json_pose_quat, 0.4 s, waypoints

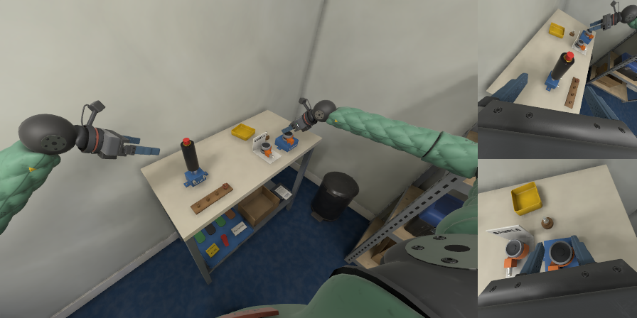R 782 -510 903, 61 29 -73, 44 -90 1, 53. L 642 113 1062, 36 -70 -62, -82 -55 14, 110. Base. Camera 137 -29 1421, 68 -23 -69, -32 -95 0
{"right": {"position": [0.782, -0.510, 0.903], "rotation": [0.079, -0.907, -0.210, -0.357], "gripper": 0.053}, "left": {"position": [0.642, 0.113, 1.062], "rotation": [0.258, 0.809, -0.395, 0.352], "gripper": 0.110}, "base": [0.000, 0.000, 0.000]}

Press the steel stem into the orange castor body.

{"right": {"position": [0.838, -0.460, 0.882], "rotation": [0.097, -0.900, -0.309, -0.293], "gripper": 0.031}, "left": {"position": [0.644, 0.113, 1.060]}, "base": [0.000, 0.000, -0.001]}
